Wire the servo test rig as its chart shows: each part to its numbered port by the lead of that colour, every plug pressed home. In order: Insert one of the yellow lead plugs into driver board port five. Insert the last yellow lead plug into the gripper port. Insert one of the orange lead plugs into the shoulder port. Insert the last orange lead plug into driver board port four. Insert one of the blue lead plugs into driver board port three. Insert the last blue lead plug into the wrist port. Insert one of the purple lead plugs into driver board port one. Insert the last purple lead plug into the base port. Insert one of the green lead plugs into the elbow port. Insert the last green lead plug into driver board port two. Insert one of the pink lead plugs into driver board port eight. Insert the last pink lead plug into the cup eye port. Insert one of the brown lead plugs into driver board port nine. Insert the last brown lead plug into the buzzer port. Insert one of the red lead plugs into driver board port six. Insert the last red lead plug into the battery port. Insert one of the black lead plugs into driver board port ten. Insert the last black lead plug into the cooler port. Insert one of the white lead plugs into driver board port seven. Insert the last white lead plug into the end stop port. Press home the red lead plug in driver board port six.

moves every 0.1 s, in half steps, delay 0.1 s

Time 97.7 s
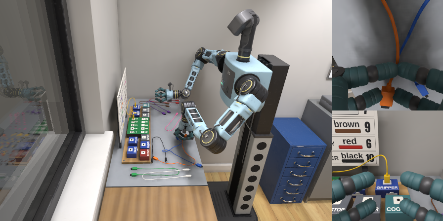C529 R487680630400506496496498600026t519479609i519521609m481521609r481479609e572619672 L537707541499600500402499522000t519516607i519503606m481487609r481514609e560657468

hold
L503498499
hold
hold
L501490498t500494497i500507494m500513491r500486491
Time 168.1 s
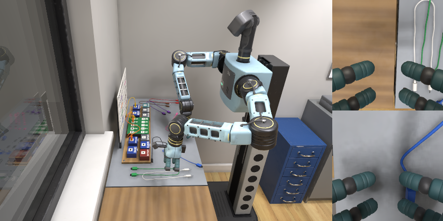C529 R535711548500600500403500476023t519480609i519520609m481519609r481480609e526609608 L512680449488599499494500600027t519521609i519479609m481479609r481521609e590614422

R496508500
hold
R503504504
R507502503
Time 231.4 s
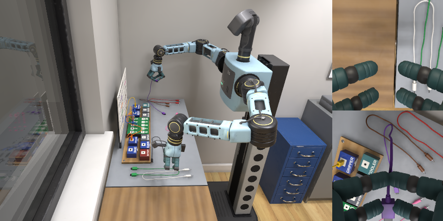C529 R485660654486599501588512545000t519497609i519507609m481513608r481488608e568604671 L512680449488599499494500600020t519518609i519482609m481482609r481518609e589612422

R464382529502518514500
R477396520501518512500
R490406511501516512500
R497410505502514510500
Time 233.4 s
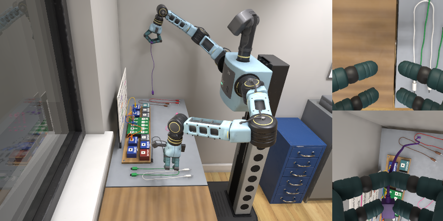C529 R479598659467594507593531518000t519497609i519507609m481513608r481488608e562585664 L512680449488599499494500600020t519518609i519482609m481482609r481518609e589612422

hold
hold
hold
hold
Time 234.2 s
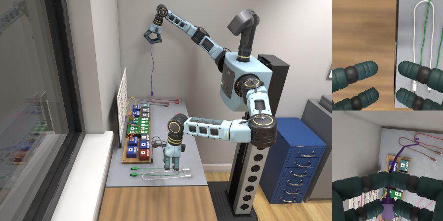C529 R479598659467594507593531518000t519497609i519507609m481513608r481488608e562585664 L512680449488599499494500600020t519518609i519482609m481482609r481518609e589612422

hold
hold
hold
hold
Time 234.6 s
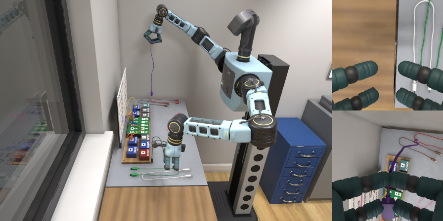C529 R479598659467594507593531518000t519497609i519507609m481513608r481488608e562585664 L512680449488599499494500600020t519518609i519482609m481482609r481518609e589612422

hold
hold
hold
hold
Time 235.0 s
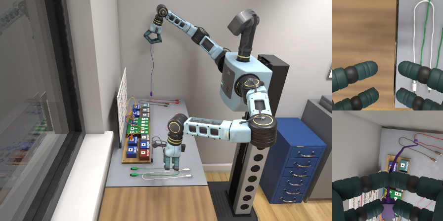C529 R479598659467594507593531518000t519497609i519507609m481513608r481488608e562585664 L512680449488599499494500600020t519518609i519482609m481482609r481518609e589612422

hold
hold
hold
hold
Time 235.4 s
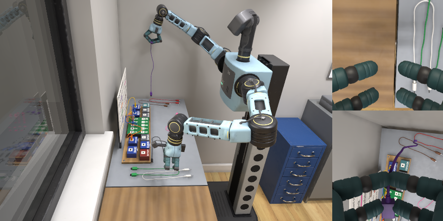C529 R479598659467594507593531518000t519497609i519507609m481513608r481488608e562585664 L512680449488599499494500600020t519518609i519482609m481482609r481518609e589612422

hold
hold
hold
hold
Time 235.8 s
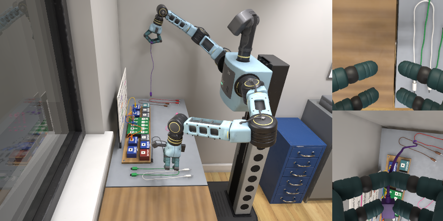C529 R479598659467594507593531518000t519497609i519507609m481513608r481488608e562585664 L512680449488599499494500600020t519518609i519482609m481482609r481518609e589612422

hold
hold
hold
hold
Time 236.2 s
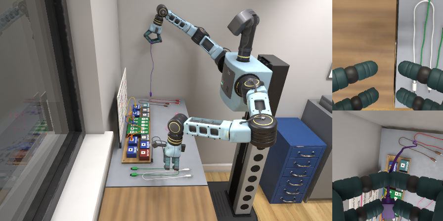C529 R479598659467594507593531518000t519497609i519507609m481513608r481488608e562585664 L512680449488599499494500600020t519518609i519482609m481482609r481518609e589612422

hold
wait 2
R504498497
R510498485497502501500
R518498468495504502500
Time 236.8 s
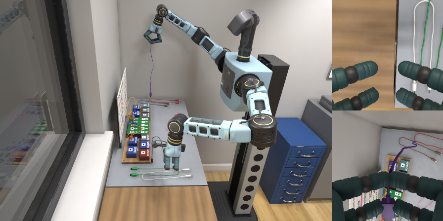C529 R479598659467594507593531518000t519497609i519507609m481513608r481488608e562585664 L512680449488599499494500600020t519518609i519482609m481482609r481518609e589612422

R525500454492506503500
R530500443490506502500
R531500437486508502500
R533500432486508502500
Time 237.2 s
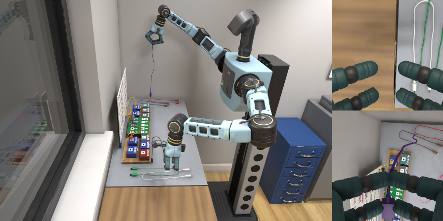C529 R482598652466594505593533514000t519497609i519507609m481513608r481488608e564587666 L512680449488599499494500600020t519518609i519482609m481482609r481518609e589612422

R536500426483510503500
R538500421483510503500
R540498417483510503500e512496503
R542500414481510502500
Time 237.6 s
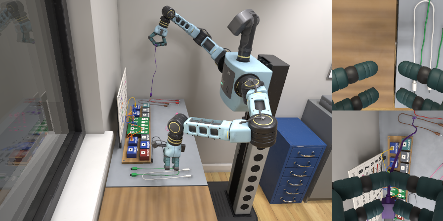C529 R488598639464593499593536505000t519497609i519507609m481513608r481488608e566588667 L512680449488599499494500600020t519518609i519482609m481482609r481518609e589612422

R544500410481512502500
R545500406479512501500
R545500404479512503500
R545500404479510503500
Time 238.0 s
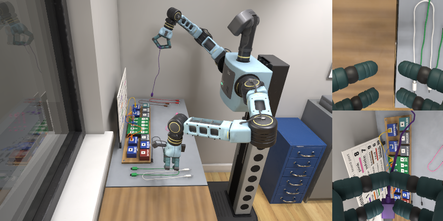C529 R495598623461592492592538495000t519497609i519507609m481513608r481488608e567587668 L512680449488599499494500600020t519518609i519482609m481482609r481518609e589612422

R545500402480510504500
R547498403480512504500
R548500401479512503500
R547500403479512503500e489478486
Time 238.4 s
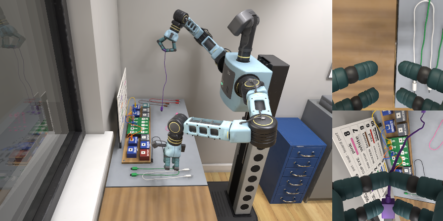C529 R502598606458589485590540484000t519496609i519507609m481513608r481488608e566586667 L512680449488599499494500600020t519518609i519482609m481482609r481518609e589612422

R545500402479510503500e488474483
R545500404480510504500
R544500406480510504500
R544498410480510504500
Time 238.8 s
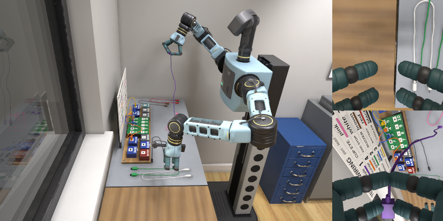C529 R510598588454586478588539472000t519496609i519507609m481513608r481488608e564582664 L512680449488599499494500600020t519518609i519482609m481482609r481518609e589612422

R542498414481510502500
R540500417481510502500
R537500420483510503500
R535500424483508503500e483462463
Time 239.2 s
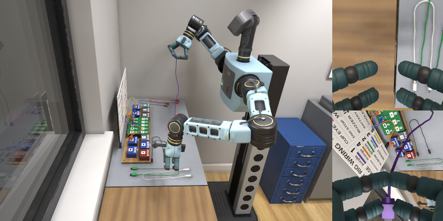C529 R517598572451582472584538462000t519496609i519507609m481513608r481488608e560576658 L512680449488599499494500600020t519518609i519482609m481482609r481518609e589612422

R533498432485508504500
R531498437486506502500
R528498442488506503500
R524500451490506502500
